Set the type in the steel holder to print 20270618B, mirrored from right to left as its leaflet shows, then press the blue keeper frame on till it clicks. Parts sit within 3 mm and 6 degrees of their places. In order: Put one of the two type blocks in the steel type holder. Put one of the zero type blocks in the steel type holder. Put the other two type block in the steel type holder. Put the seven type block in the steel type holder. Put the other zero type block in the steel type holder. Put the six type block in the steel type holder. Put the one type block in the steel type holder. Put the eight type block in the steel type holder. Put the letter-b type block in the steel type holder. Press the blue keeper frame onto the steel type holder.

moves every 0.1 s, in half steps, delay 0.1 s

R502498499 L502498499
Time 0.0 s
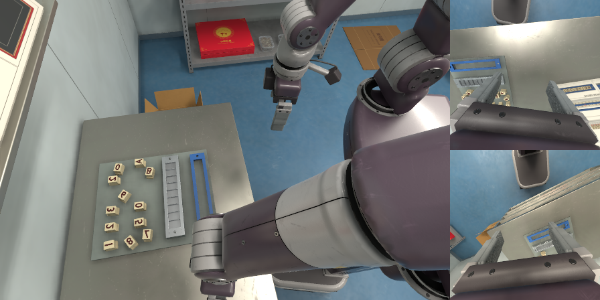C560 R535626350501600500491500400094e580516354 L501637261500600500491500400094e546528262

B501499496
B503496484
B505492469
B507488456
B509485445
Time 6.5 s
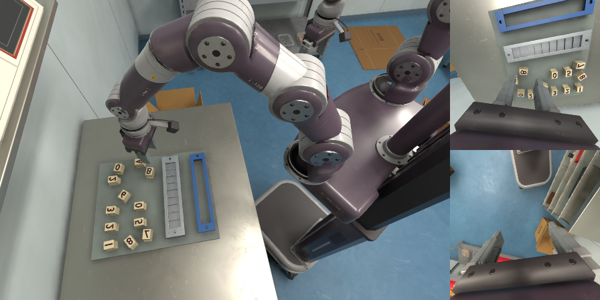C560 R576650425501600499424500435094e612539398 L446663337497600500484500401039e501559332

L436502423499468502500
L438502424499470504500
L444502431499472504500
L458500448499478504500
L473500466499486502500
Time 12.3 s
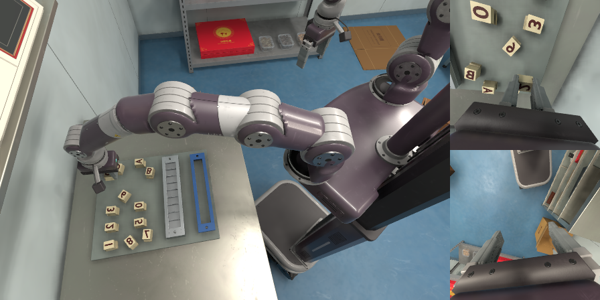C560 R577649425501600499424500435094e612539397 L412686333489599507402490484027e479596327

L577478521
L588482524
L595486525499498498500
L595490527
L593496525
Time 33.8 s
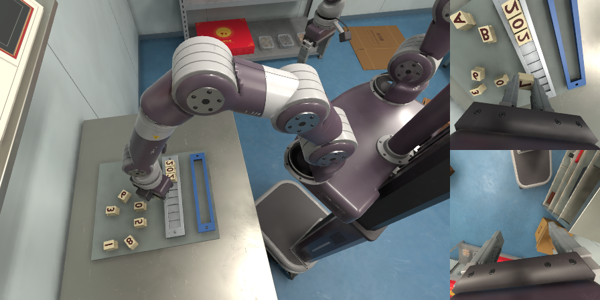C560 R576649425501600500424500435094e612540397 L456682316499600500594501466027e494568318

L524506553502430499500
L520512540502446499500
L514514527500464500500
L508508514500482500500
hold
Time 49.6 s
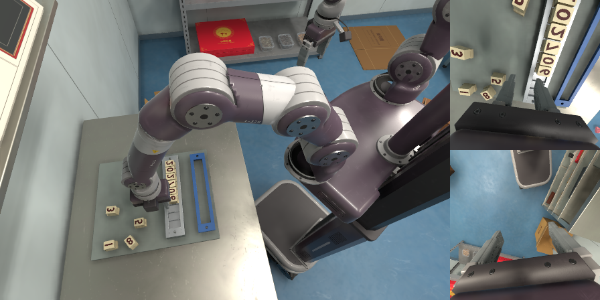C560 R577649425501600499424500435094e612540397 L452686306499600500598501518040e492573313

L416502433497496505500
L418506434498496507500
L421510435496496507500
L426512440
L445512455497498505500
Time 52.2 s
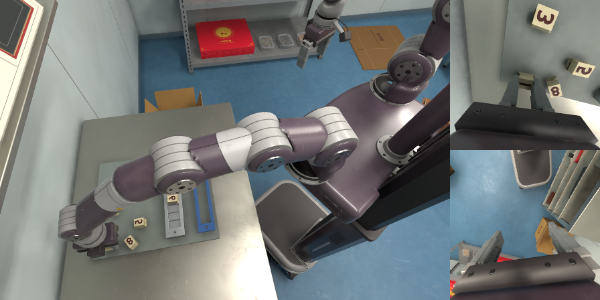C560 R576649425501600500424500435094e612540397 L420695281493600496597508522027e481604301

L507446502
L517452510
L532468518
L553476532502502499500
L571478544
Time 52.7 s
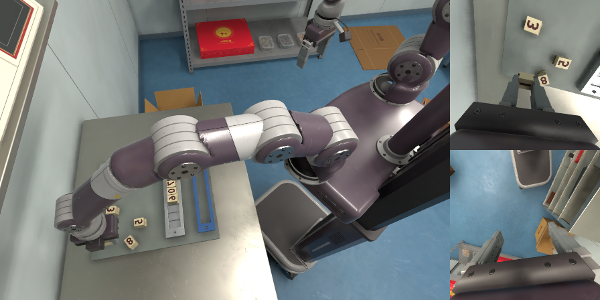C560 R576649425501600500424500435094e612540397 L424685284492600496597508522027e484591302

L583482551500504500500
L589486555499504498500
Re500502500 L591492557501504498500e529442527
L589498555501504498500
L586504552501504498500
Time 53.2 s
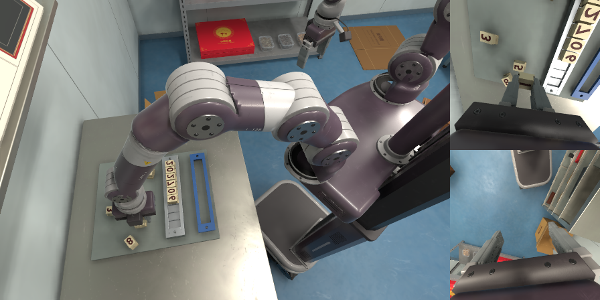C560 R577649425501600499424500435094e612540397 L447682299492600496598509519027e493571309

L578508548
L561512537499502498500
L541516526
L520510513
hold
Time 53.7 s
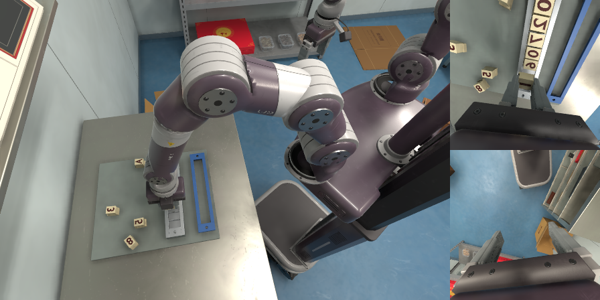C560 R577649425501600500424500435094e612540397 L463685309493600496598508517027e498566315

hold
hold
L504514501
L504530501500502500500
L502530499
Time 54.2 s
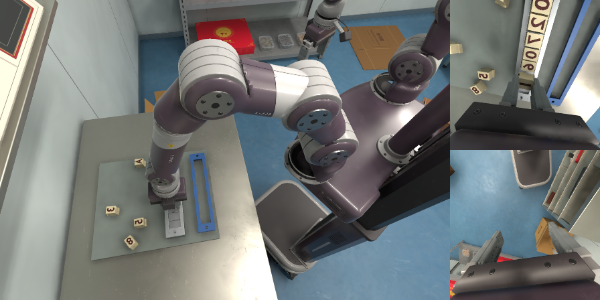C560 R577649425501600499424500435094e612540397 L464688309493600496598508517027e497567315

L502524499
L502518501
L504514501
L502506499
L502502499
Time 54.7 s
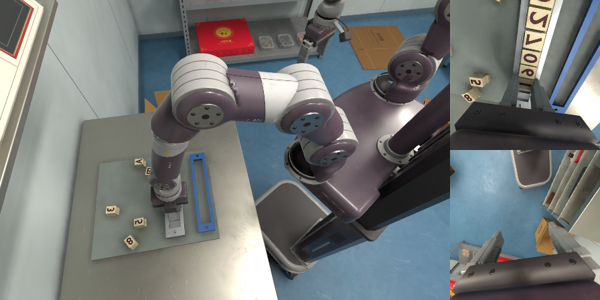C560 R577649425501600499424500435094e612540397 L463694309493600496598508516027e494572315

L502500499
hold
L502500499500500500512
hold
hold
hold
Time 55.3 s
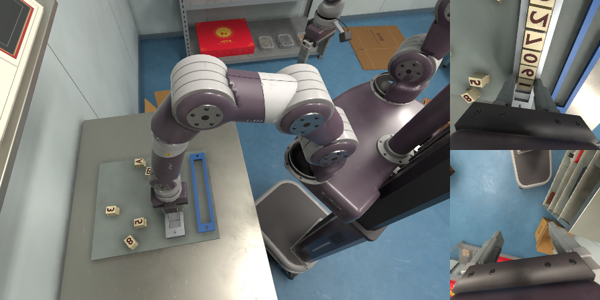C560 R576649425501600499424500435094e612540397 L463694309493600496598507516039e493573315

L502496501
L502488501
L502480499
L502472499
L501468498
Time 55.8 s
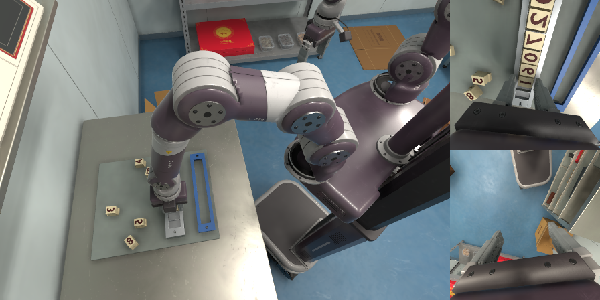C560 R576649425501600500424500435094e612540397 L463691309493600496598508516039e494571315

L491474492500510500500
L478482481499524498500
L460490464498542494500
L444494450500556494500
L434500444500566494500
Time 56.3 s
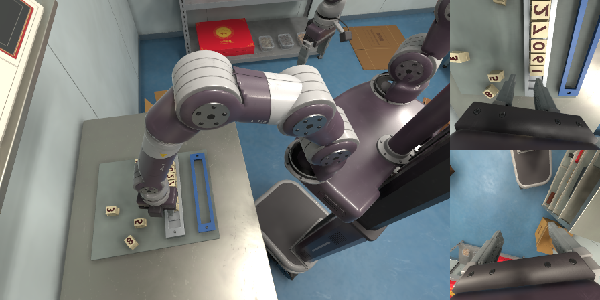C560 R577649425501600499424500435094e612540397 L456686303495600497600505492039e495569312

L431506441498570494500
L433510442499568496500
L439512447501562498500
L455516461499548498500
L471516473499532498500
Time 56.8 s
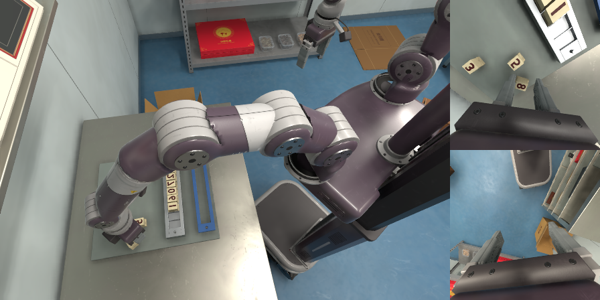C560 R576649425501600499424500435094e612540397 L438689287499600501577501436039e487583303

L486508487500516500500
L497502497499504502500
hold
L504498501
L502500501
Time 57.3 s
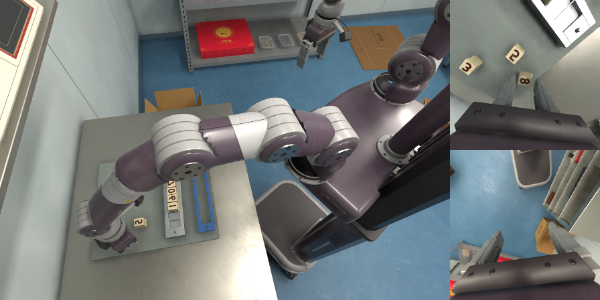C560 R577649425501600499424500435094e612540397 L435691285500600500569500428039e485589301

L502514501
L502528501
L502528501
L502518499
hold
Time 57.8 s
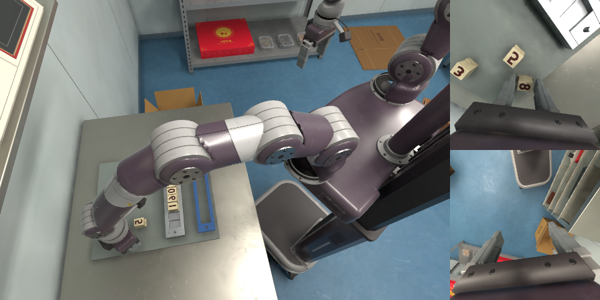C560 R576649425501600500424500435094e612540397 L435697285500600500569500428039e484592301

L502500499
hold
L502498501500500500461
hold
L502496499
hold
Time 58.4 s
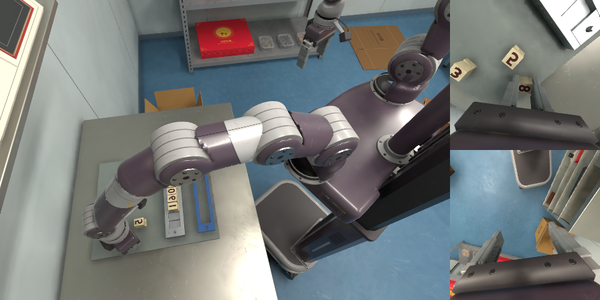C560 R577649425501600500424500435094e612540397 L435698285500600500569500428027e484593301

hold
hold
L502486501
L502472501
L502456499
L504446501500502500500
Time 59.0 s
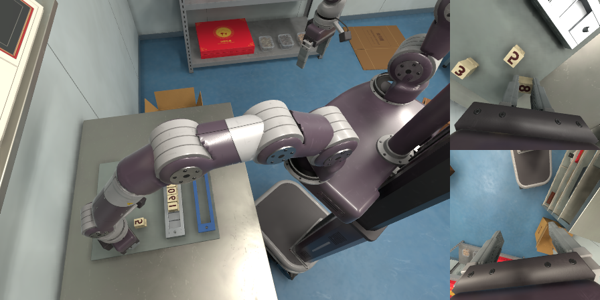C560 R576649425501600500424500435094e612540397 L435695285500600500569500428027e484591301

L511454503500512500500
L517470508500528500500
L525480514500550500500
L533482520499570498500
L540484524499580498500
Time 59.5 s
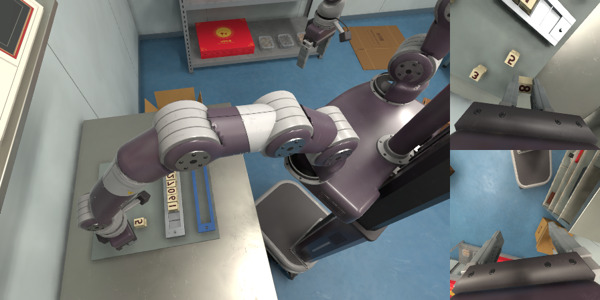C560 R577649425501600500424500435094e612540397 L438685287499600500552501414027e488581302

L542486523500584500500
L544490523500584500500
L544494523499586498500
L542496523499586498500
L543496525499586498500
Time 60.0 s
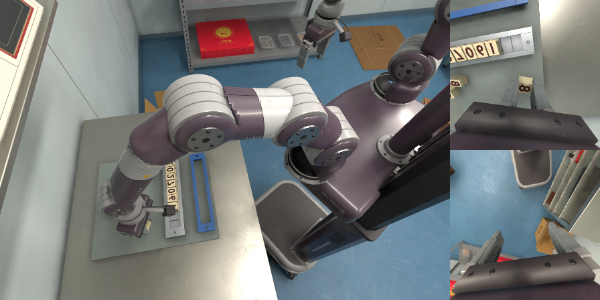C560 R577649425501600500424500435094e612540397 L449682293499600500474500403027e493572306

L543498525500586500500
L543500525500586500500
L540504524500582500500
L537508520499574498500
L529512514499558498500
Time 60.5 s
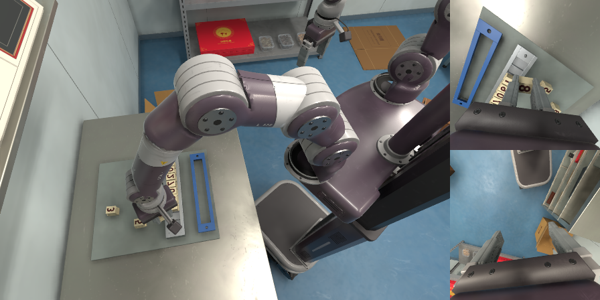C560 R577649425501600500424500435094e612540397 L460683300499600500412499453027e497567309

L519512509500538500500
L512508505500518500500
hold
hold
hold
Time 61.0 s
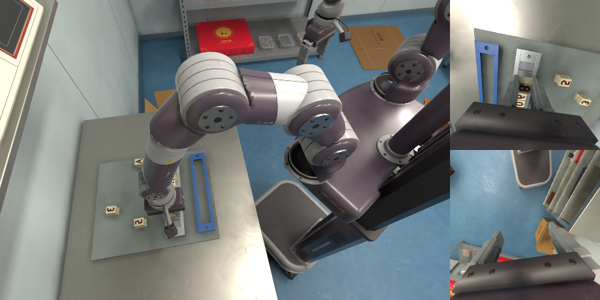C560 R576649425501600500424500435094e612540397 L465686302500600500401500483027e497568310

L502514501
L502528501
L502528501
L502522499
L502518499
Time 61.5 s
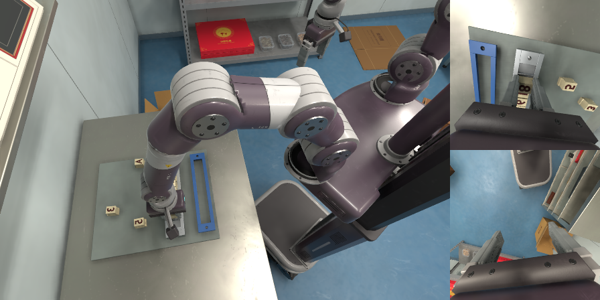C560 R576649425501600500424500435094e612540397 L465691303500600500401500483027e495571310

L504516501
L502508501
hold
hold
L502500501501500502513
hold
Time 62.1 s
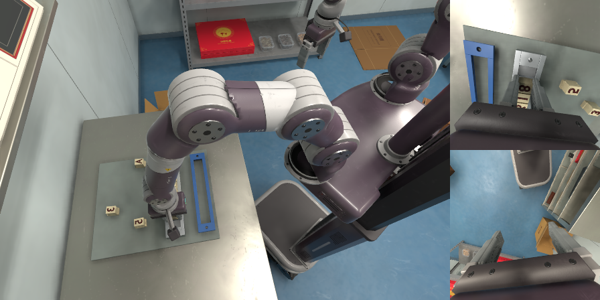C560 R577649425501600500424500435094e612540397 L465694302500600500401500483027e493574309

L502498499500500500500
hold
L502492499
L502484499
L502474501
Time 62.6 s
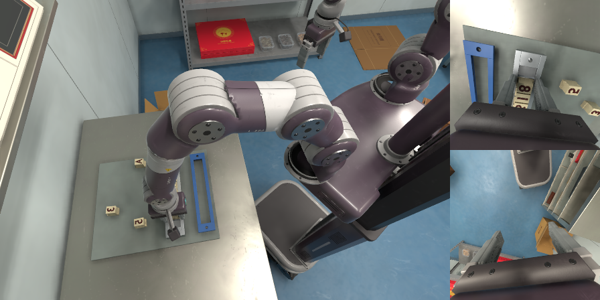C560 R577649425501600500424500435094e612540397 L465694302500600500401500483040e493574309

L502466501
L498470507500494500500
L490478517500482500500
L481486535500466500500
L468490555502446499500
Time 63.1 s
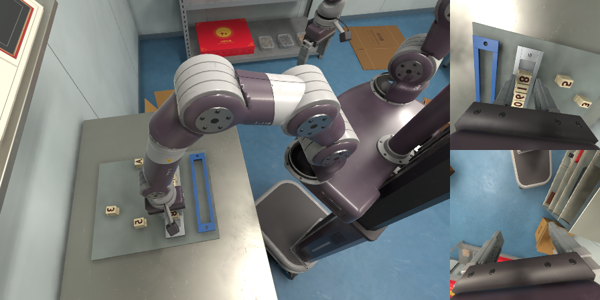C560 R577649425501600500424500435094e612540397 L464687304500600500403499477040e496569311

L461496567502432499500
L457500573500426500500
L455502575501424502500
L456504577502424501500
L457508575502426501500
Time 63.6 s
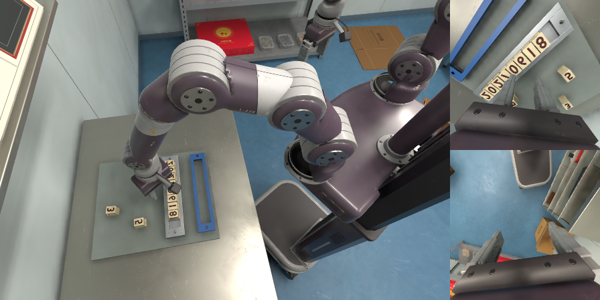C560 R576649425501600500424500435094e612540397 L452687322500600499435499424040e492572323

L459510572501428502500
L465512560501440502500
L477514542502456501500
L488512524502474501500
L496504509
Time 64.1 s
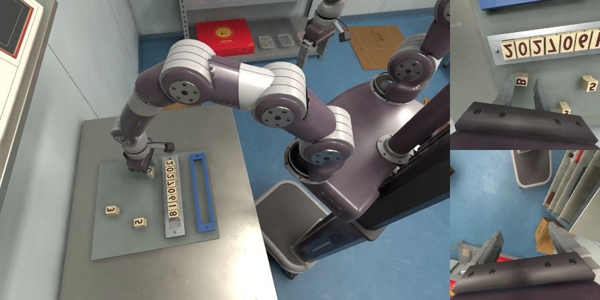C560 R576650426501600499424500435094e612540397 L442690339500600499490499400040e487581333

hold
hold
hold
L502514499
L502530499
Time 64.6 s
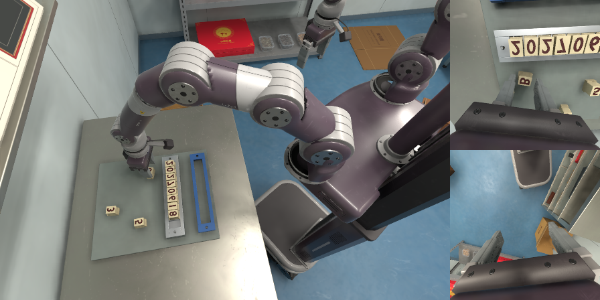C560 R577649425501600499424500435094e612540397 L441691341500600500494500400040e486582334

L502528499
L502518499
L504508499
hold
hold
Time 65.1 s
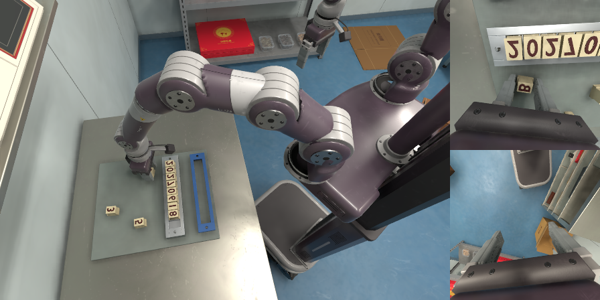C560 R576649425501600499424500435094e612540397 L441698340500600500494500400040e484586334

L502498499500500500460
L502498499
hold
hold
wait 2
L502486501
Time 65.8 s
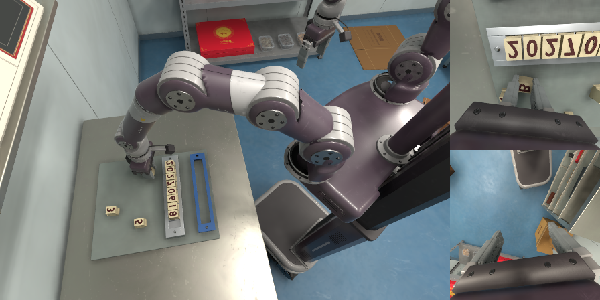C560 R576649425501600499424500435094e612540397 L441698340500600500494500400027e484587334

L502472501
L504454499
L505444496500502500500
L511454486500512500500
L518468470499526498500
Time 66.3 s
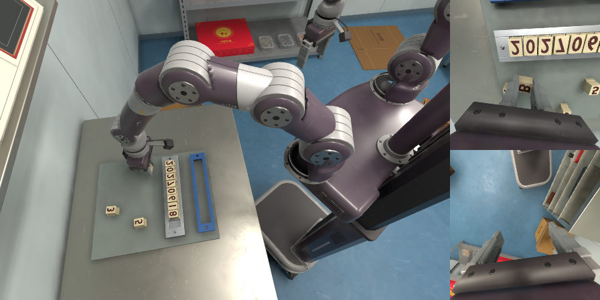C560 R576649425501600499424500435094e612540397 L441689340499600500493500400027e487580334

L531476447499544498500
L541480428500560500500
L549484417500570500500
L550486413498576499500
L552492412498578499500
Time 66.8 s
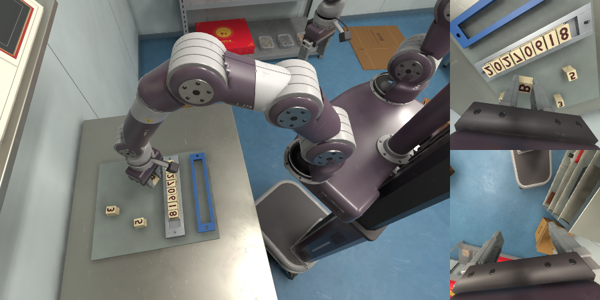C560 R576649425501600499424500435094e612540397 L450683325499600501449501414027e493571324

Re500502500 L552498412498576501500e514480446
L550502415498574501500
L546508422498568499500
L535514442498552499500
L524516462498534501500
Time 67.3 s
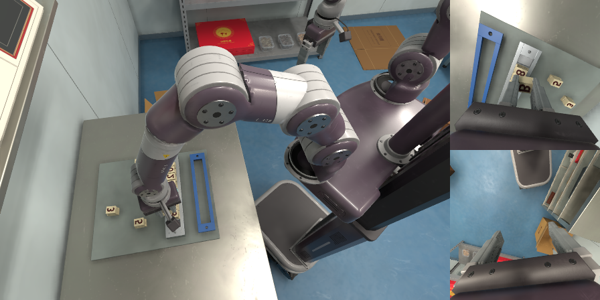C560 R577649425501600499424500435094e612540397 L463683302500600501405500468027e497566309

L513510482498518501500
L505502494
hold
hold
L502514499
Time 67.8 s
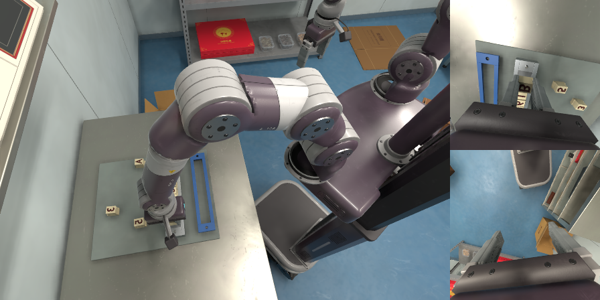C560 R577649425501600499424500435094e612540397 L466685296500600500401500484027e498567306

L504530499
L502530501
L502522501
L502518501
L502516501
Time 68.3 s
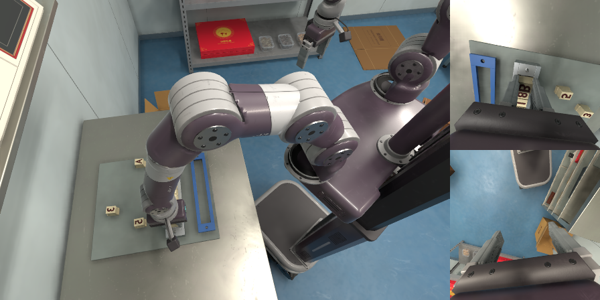C560 R576649425501600500424500435094e612540397 L466692296500600500401500484027e495572305

L502508499
hold
hold
L502500499500500500513
hold
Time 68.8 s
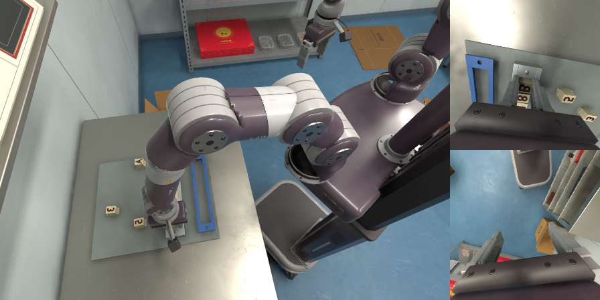C560 R577649425501600499424500435094e612540397 L466694296500600500401500483027e494574305

hold
hold
L502494501
L502486501
L502478501
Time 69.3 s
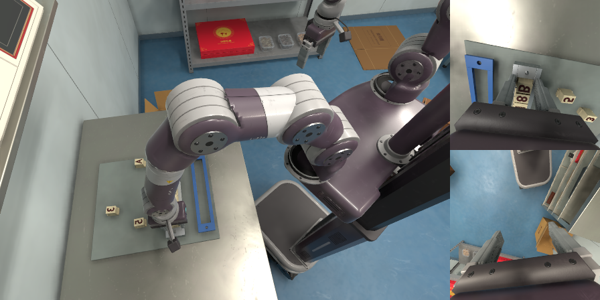C560 R576649425501600500424500435094e612540397 L466694296500600500401500483040e494574305

L502472501
L504468501500500500526
L514472511
L526480524
L543490542
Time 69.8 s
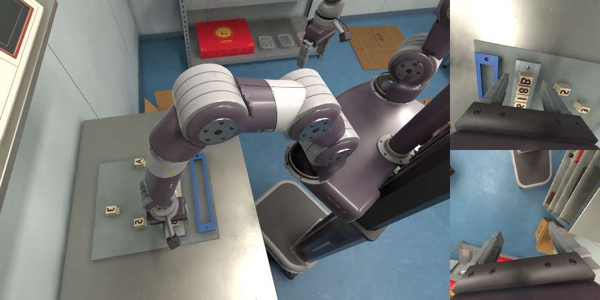C560 R577649425501600500424500435094e612540397 L467687297500600500401500483066e497568306

L560498557
L566506564
L564514563
L551518548
L534518532
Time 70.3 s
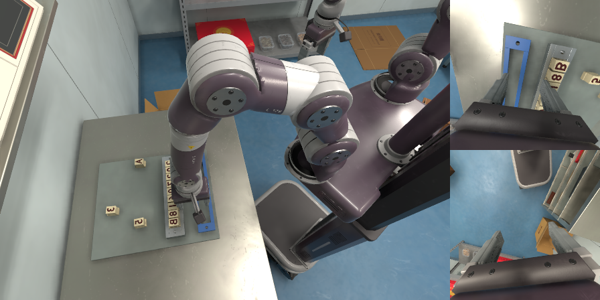C560 R577649425501600500424500435094e612540397 L482688312500600500401500483066e500564315

L517512516
hold
hold
hold
L502518499
